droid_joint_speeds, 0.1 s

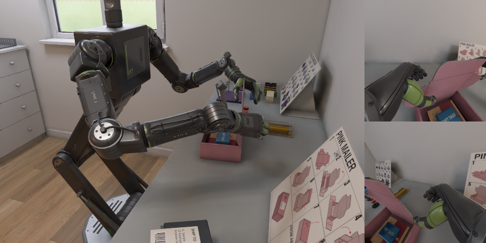R joints 46 42 -41 87 92 -48 19, 566 -121 183, -12 76 -64, 97 23 9, 60, tips 22 11 125, 21 85 125, 4 86 125, -12 86 122, -26 84 110. L joints 22 32 -10 107 62 -61 37, 531 149 184, 7 -77 -63, -100 -2 -9, 61, tips 19 -10 125, 21 -85 126, 4 -85 125, -12 -86 122, -28 -89 109. Torso joints 421. Base. Camera 617 -973 590, -29 86 -42, 95 31 -1

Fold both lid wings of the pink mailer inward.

[-0.01, -0.03, -0.06, 0.15, -0.18, 0.07, 0.22, 0.37, -0.011, -0.003, -0.001, 0.000, 0.000, 0.000, 0.000, 0.000, 0.000, 0.000, 0.000, 0.000, 0.000, 0.000, 0.000, 0.01, -0.10, -0.10, 0.10, -0.20, -0.01, 0.16, 0.35, 0.000, 0.000, 0.000, 0.000, 0.000, 0.000, 0.000, 0.000, 0.000, 0.000, 0.000, 0.000, 0.000, 0.000, 0.000, 0.000, 0.000, 0.000, 0.00]
